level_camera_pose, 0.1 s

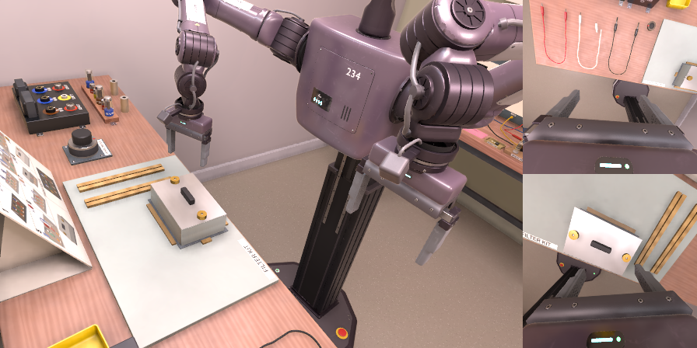R -112 589 853, 0 100 0, -90 0 44, 90. L 233 361 398, 0 100 0, -66 0 75, 110. Base. Camera 789, 8 59 80, 99 -14 0
R472647463500600500410500544090 L558590349500600500434500575110 B500500500

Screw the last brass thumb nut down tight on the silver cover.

done
